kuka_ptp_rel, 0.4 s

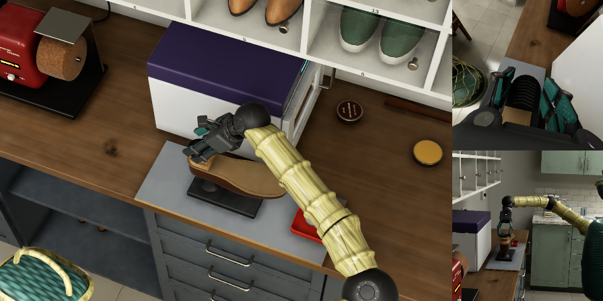R joints 115 37 83 100 134 62 -38, 700 48 196, -7 63 -77, 99 11 0, 57. Torso joints 494. Camera -211 -583 1783, 48 29 -83, 49 -87 -2

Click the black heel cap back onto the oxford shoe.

PTP_REL {A1 -0.38, A2 -0.11, A3 -0.22, A4 0.22, A5 -0.38, A6 -0.49, A7 0.01}
GRIP(47.5)
